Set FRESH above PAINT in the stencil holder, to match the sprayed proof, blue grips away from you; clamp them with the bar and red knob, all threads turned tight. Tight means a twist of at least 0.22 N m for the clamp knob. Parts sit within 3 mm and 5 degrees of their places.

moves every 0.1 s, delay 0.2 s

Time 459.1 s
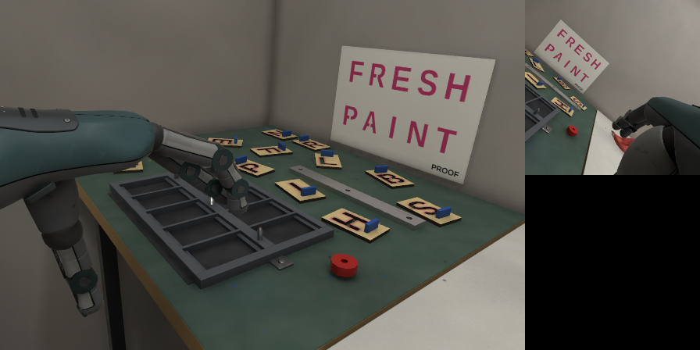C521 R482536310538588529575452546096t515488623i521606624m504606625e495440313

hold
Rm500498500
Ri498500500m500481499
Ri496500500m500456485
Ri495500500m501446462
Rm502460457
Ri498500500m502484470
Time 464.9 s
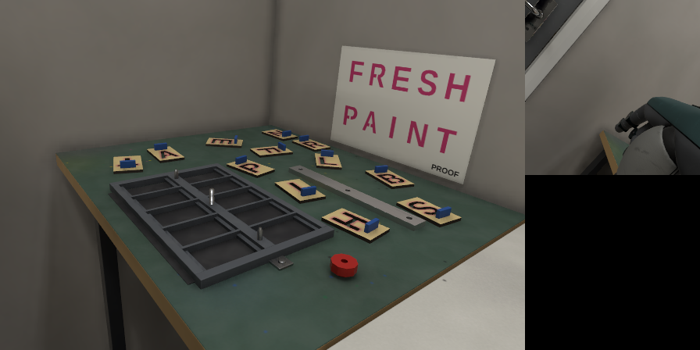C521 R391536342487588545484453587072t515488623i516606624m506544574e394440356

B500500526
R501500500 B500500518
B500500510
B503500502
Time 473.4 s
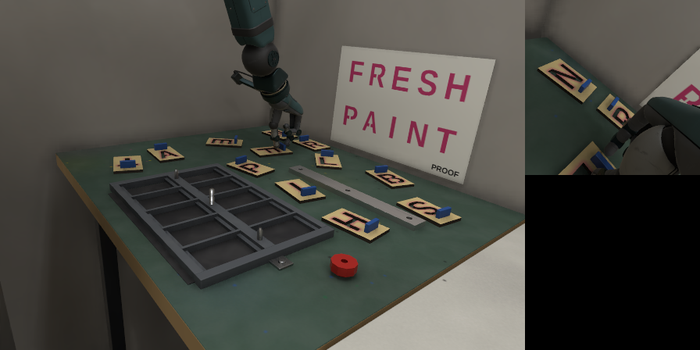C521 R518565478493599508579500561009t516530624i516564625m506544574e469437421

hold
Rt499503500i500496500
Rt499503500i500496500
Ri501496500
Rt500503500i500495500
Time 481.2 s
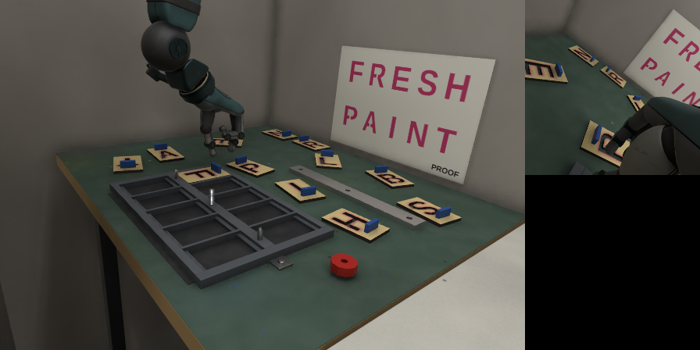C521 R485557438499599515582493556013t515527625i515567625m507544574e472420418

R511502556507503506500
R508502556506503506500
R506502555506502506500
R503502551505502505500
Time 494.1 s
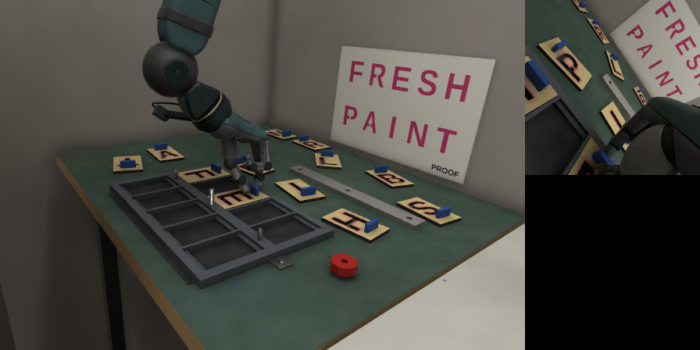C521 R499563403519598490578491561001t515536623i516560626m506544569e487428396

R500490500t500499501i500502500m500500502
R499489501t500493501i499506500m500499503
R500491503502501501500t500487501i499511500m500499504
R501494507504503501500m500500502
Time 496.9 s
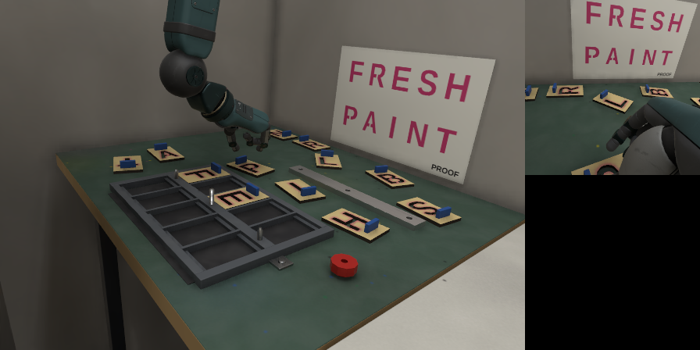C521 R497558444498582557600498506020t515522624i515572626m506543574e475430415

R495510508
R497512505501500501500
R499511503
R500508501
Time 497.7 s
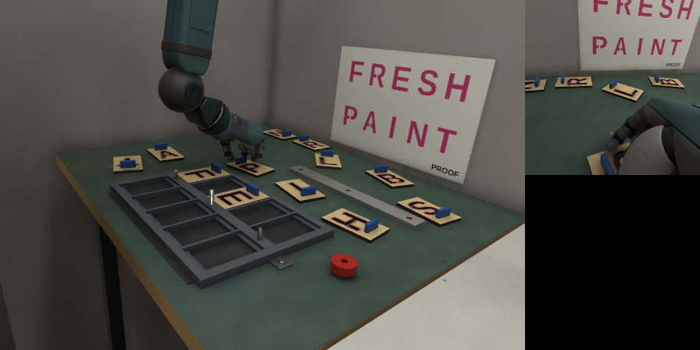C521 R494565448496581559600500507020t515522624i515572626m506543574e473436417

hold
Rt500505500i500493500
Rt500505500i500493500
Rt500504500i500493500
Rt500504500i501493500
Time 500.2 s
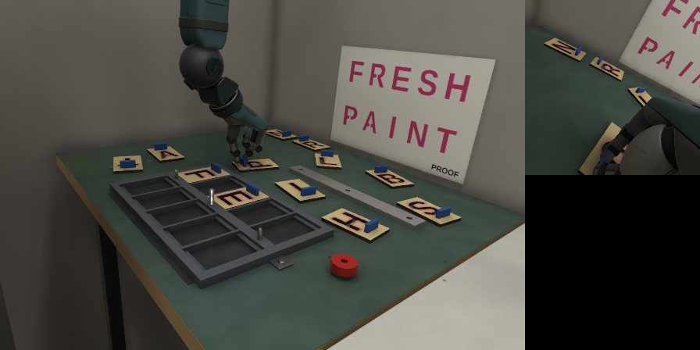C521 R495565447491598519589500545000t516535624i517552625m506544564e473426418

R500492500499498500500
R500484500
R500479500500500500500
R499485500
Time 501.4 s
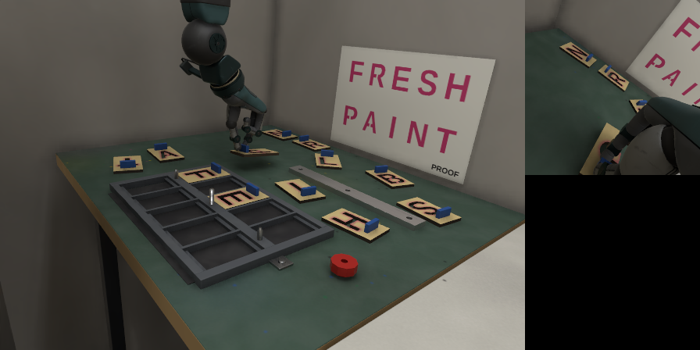C521 R494557445492599508583502556000t516536624i516553625m506545563e472417418

R482482482478469500500
R483482481478467501500
R483484480479466502500
R484486481481465504500
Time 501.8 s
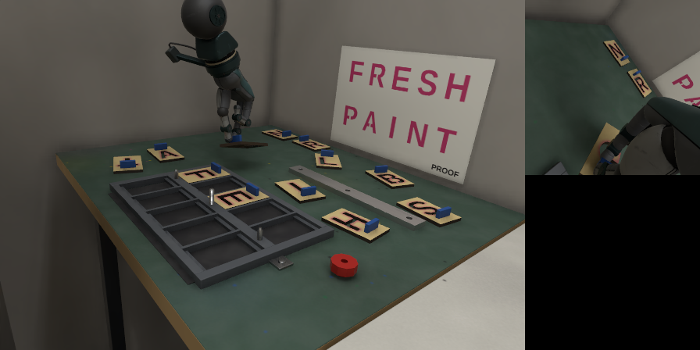C521 R488550438497598480558518579000t516536624i516553625m506545563e470406418

R485489481482465505500
R486491482483464506500
R486493482485463507500
R487493483486463508500
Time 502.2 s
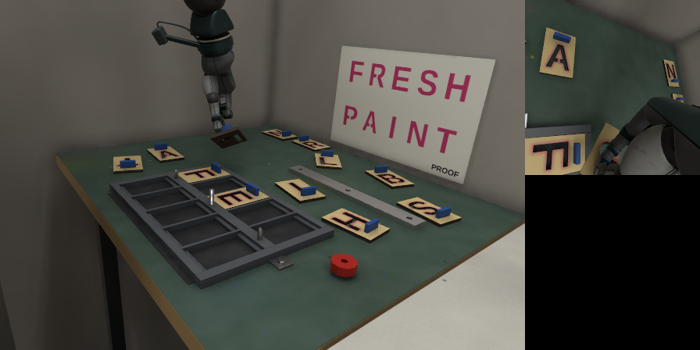C521 R482544429511589455515543589000t516536624i516553625m506545563e467397417

R487494484487464509500
R488494485489464511500t502509497
R488495486490463512500
R489497488492463513500
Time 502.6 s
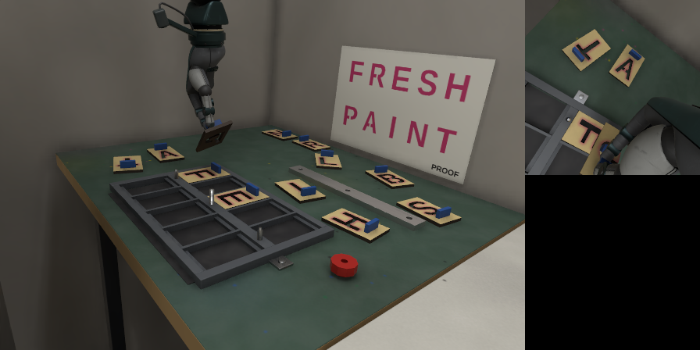C521 R478541421529581448466559573000t515536624i516553625m506545563e465395417

R488501489493463514500
R488506490494464516500
R488510491495464517500
R488512492497465518500
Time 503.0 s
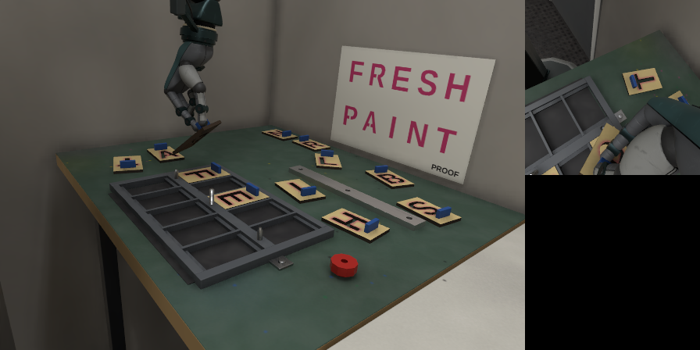C521 R474540416541581457426557536000t516536624i516553625m506545563e464395418

R487514493498466519500
R486516493499466521500
R485518494500467522500
R486521495501471521500
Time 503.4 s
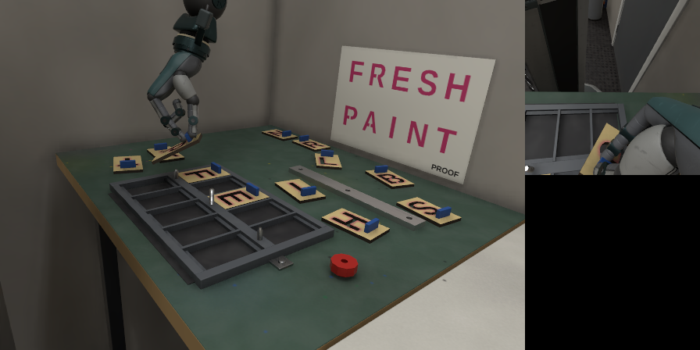C521 R469545413538588472407536489000t516536624i516553625m506545563e464403421

R488523497502475518500
R491519497502482514500
R493513498501488510500
hold
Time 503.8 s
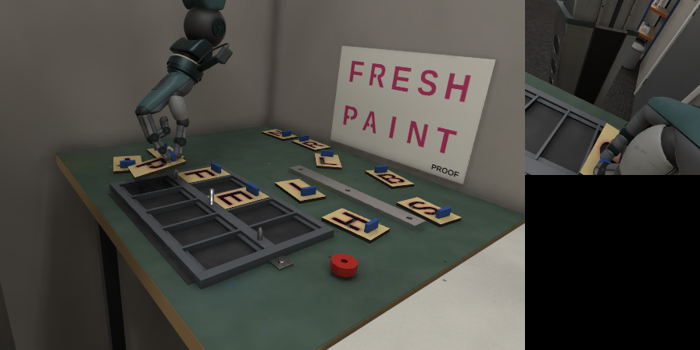C521 R462554411519597485414509450000t516536624i516553625m506545563e465414424

R499502500
R500500500500500500500
hold
hold
R501501499
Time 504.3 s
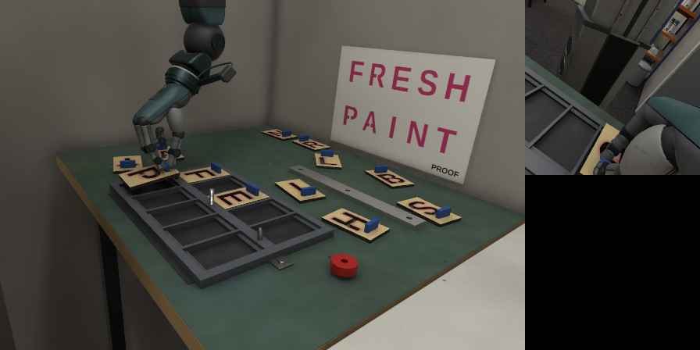C521 R460557410512598487419502441000t516536624i516553625m506545563e465419425

R501503499499500501500
R501505500
R501505500
R500505500
R500505500
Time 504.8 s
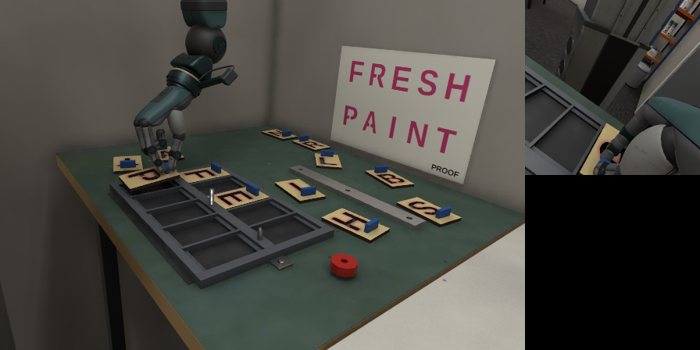C521 R461558410511598486419500441000t516536624i516553625m506545563e465420425

R499504500
R499503499
R500504500
R501506500
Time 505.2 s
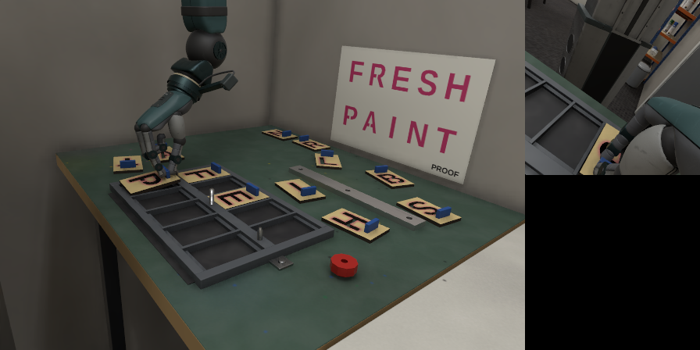C521 R460560410511598486419500441000t516536624i516553625m506545563e465422425

R501505501
R500503501
hold
Rt502506498i501494498
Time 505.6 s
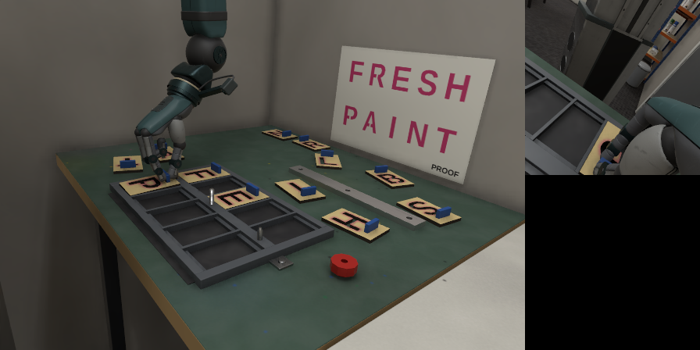C521 R461562410511598486419501441000t516536624i516553625m506545563e465424425

Rt500502499i500498499
Rt500499500i500501500
Rt500497500i500503500
Rt500497500i499503500
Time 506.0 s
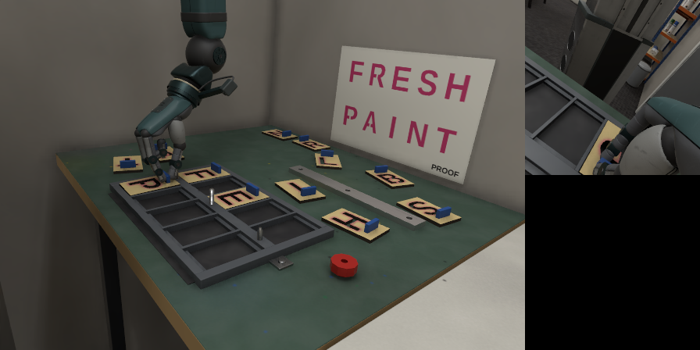C521 R460563410511598486419501441000t516535624i516553625m506545563e465425425

hold
Rt500501500i499505500m500499503
Rm500500504
Rt500501500i500504500m500500504
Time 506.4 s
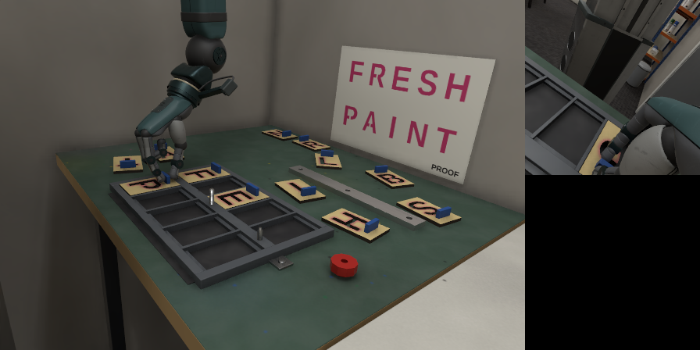C521 R460563410511598486419501441003t516532624i516556625m506545563e465425425

Ri500502500m500500507
hold
Rt499499501m500500505
hold
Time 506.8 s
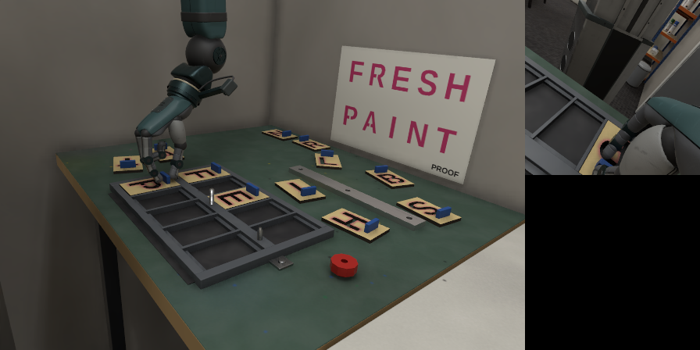C521 R460563410511598486419501441004t516533624i516561625m507544569e465425425

hold
R500497500
R500493500
R500489500
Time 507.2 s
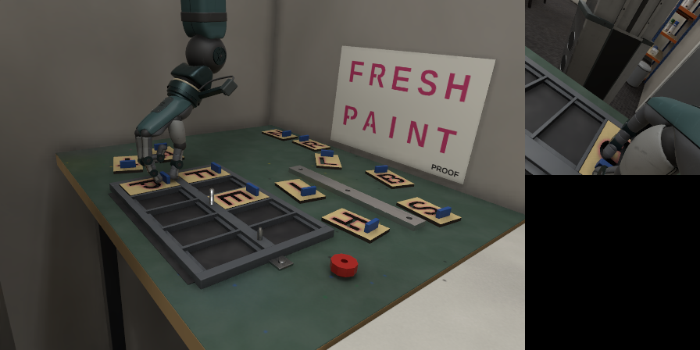C521 R460563410511598486419501441005t515532625i516561625m507544574e465425425

R501488500500501499500t500494500i499506500
R505489504501503496500t500493500i499508500
R510491509501506493500
R519490518503511488500
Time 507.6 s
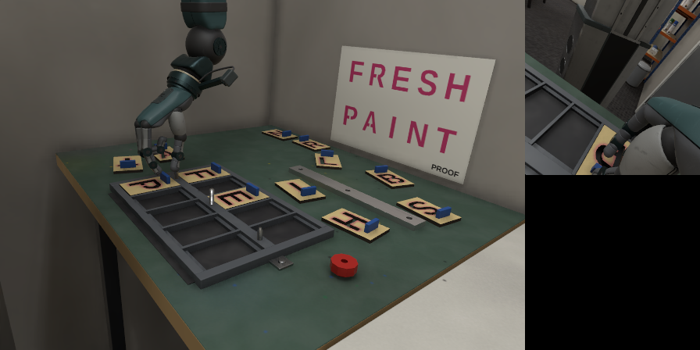C521 R461558411512598486419502442010t515529625i515564625m507544574e465421425

R527490526504516482500
R536492534507522478500
R541495540509526476500
R543498543512528476500
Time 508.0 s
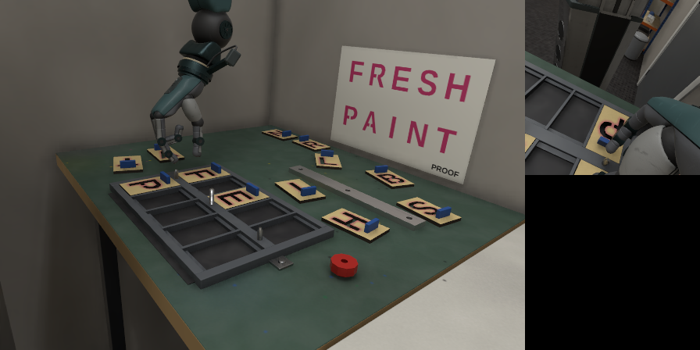C521 R470554419529595488412522458016t515525625i515569625m507544574e465414425

R543500545514529477500
R543503545515530479500
R543505546517530482500
R543505547519530483500
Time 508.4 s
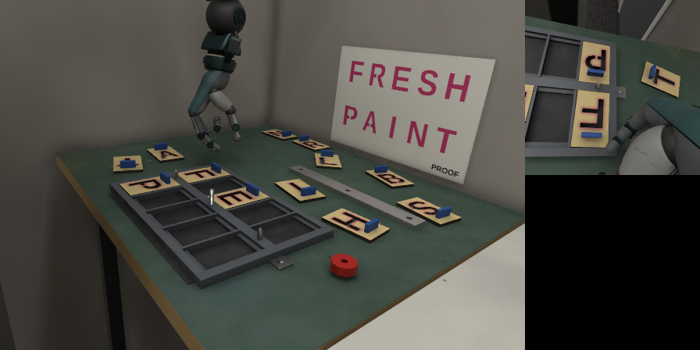C521 R488553438553584487416554502016t515525625i515569625m507544574e464411424

R541505547521530485500
R540505548523529487500
R539506548525529489500
R538505549527528491500
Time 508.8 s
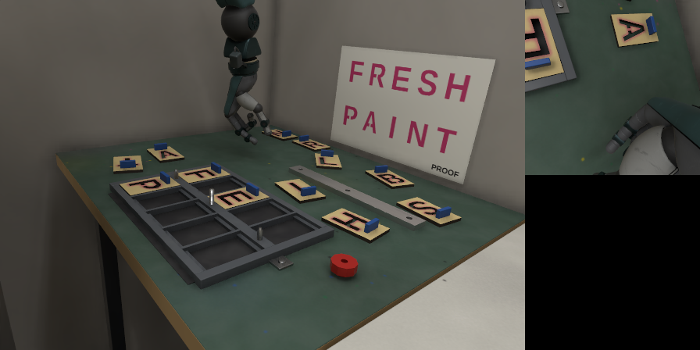C521 R505555458563576483440562550016t515525625i515569625m507544574e465417425

R537505549528527492500
R536505549530525494500
R534505548531523496500
R530504544530520497500
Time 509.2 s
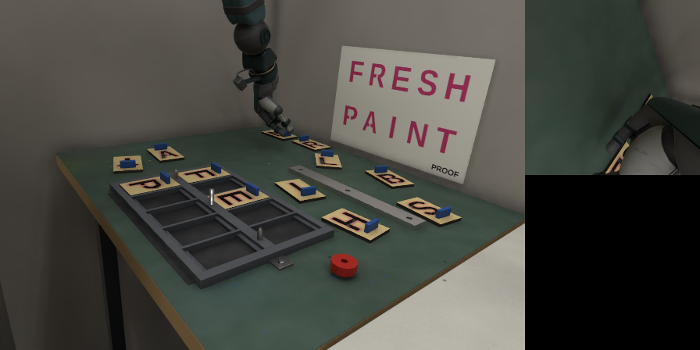C521 R520557478564575486474539588016t515525625i515569625m507544574e465428425

R524505537527516498500
R517504527520511499500
R510504517513506499500
R504502509507503499500
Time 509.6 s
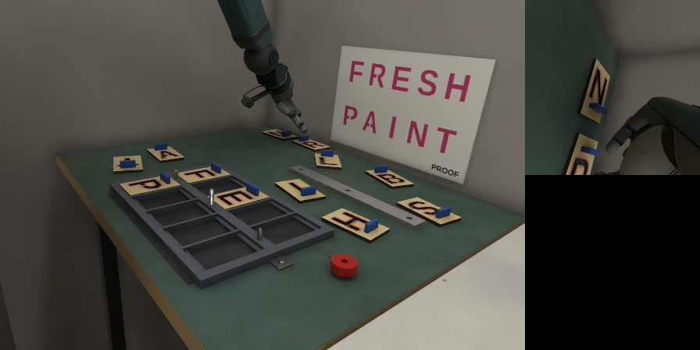C521 R532558496563578498500502600016t515525625i515569625m507544574e464447423

hold
hold
hold
hold
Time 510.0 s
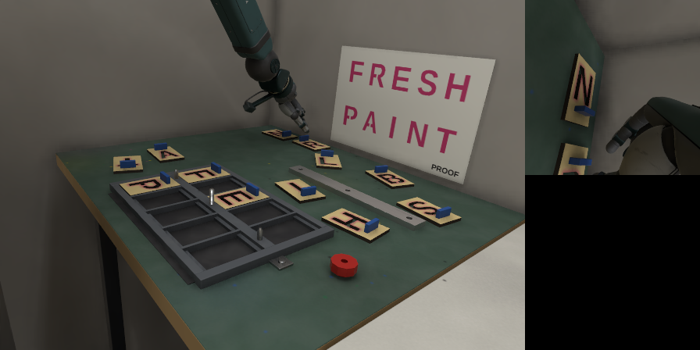C521 R534559499563578503504493600016t515525625i515569625m507544574e462455422

hold
R500503500
R500506500
R500511500
R500512500
R500512499
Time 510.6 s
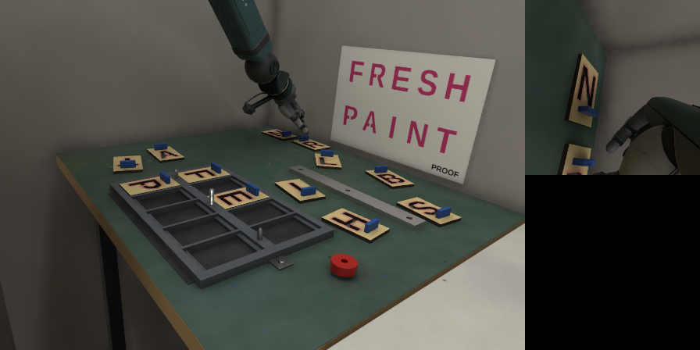C521 R533560499563578503504493600016t515525625i515569625m507544574e461457421

R500508500
hold
hold
hold
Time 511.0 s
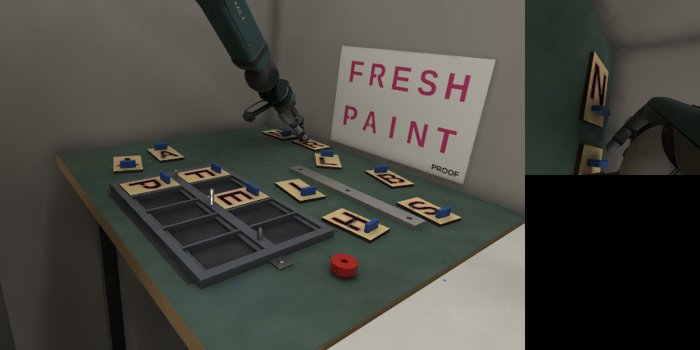C521 R534565499563578503504493600016t515525625i515569625m507544574e459466418

R500500500t500507500i500496500
hold
Rt500506500i500496500
Rt500505500i500496500
Rt500505500i500496500
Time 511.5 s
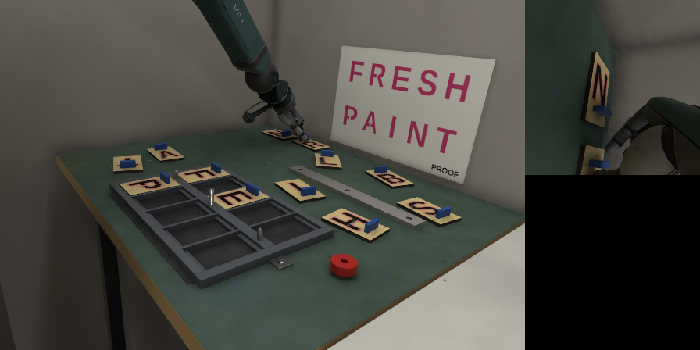C521 R534565499563577503504493600010t515530625i515566625m507544574e459466418

Rt500505500i500496500
Rt500505500i500495500
Rt500505500i501495500
Rt500502499i500498499
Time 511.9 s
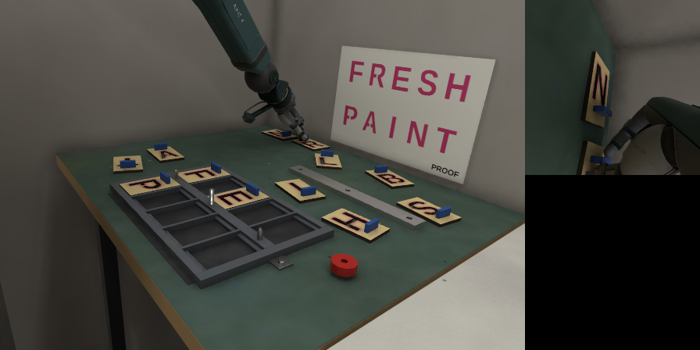C521 R534565499563577503504493600002t515536625i515562625m507544574e459466418

Rt501506497i501496498m500500499
Rt501509496i501492497m500500497
Rt501509497
R500500500500502503500i501492498m500500497
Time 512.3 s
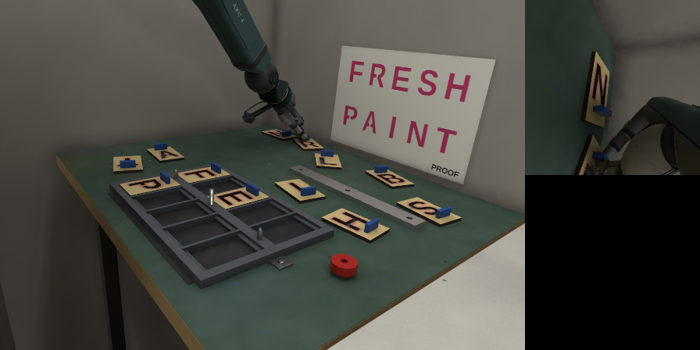C521 R534565499563577503504493600000t515539624i516559625m507544574e459466418

R500499499501505508500m500500497
R500498498502508511500i501491497m500500497
R499498497502510513500m500500497
R499499496503511514500
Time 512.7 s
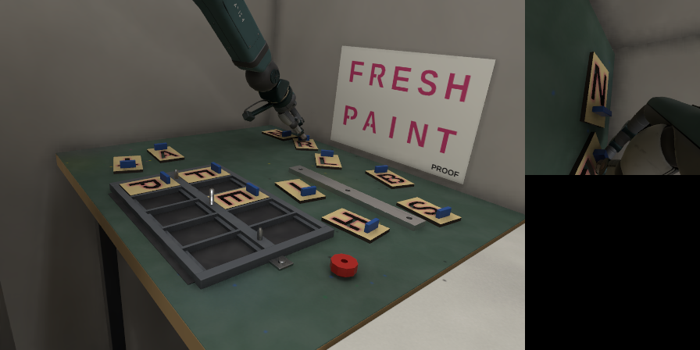C521 R533565499559580501508493599000t516540624i516558625m507544570e459466418

R499499496503512514500t501508497m500500497
R499500496504512513500
R499500496504512512500m500500497
R498499496505512511500
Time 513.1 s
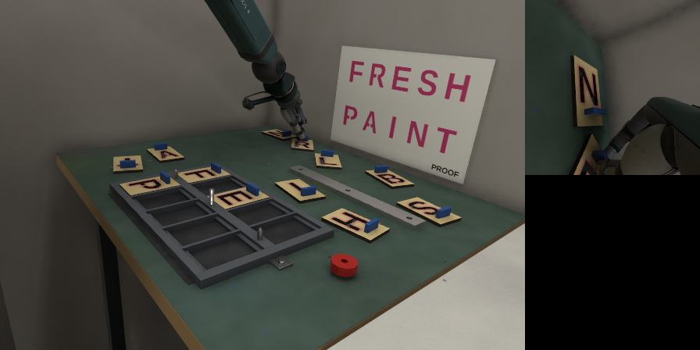C521 R532565498543590496524493597000t515540624i516557625m507544566e460464418

R498499496505513511500
R498500495505513511500
R498501494506514510500
R498501494507514510500
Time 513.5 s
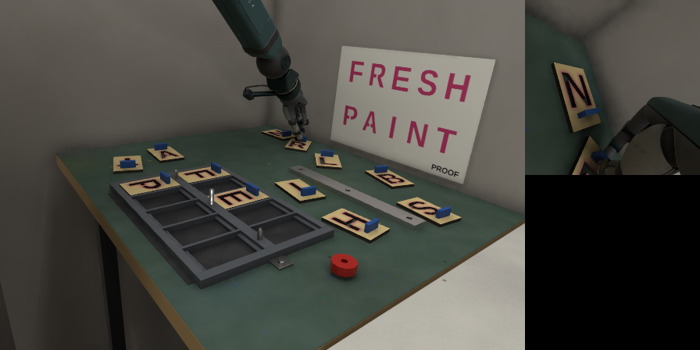C521 R531565496526596496542493591000t515540624i516557625m507544564e462462418

R498501494507514509500
R498501495506512508500
R498501496505509506500
R499499497503506504500
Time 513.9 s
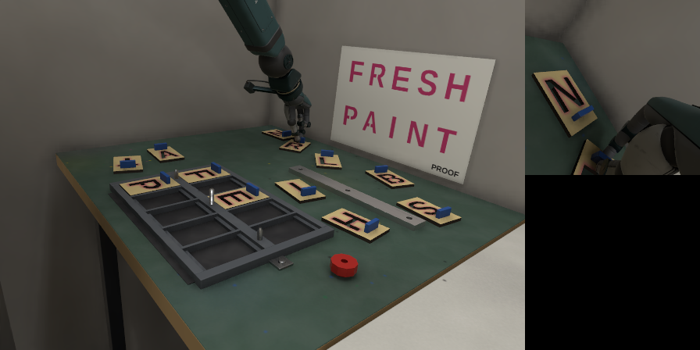C521 R530565494511599501560493580000t515540623i516557625m507544564e464458419

R499495498
R500488499
R500480500
R500481500
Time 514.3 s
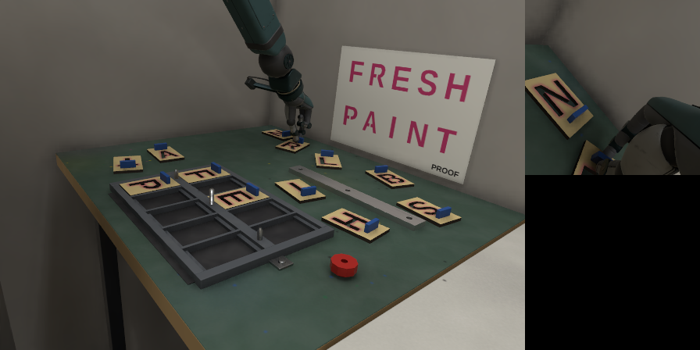C521 R529564493505600505568493573000t515540623i516557625m507544564e465454419

hold
R500498500
hold
hold
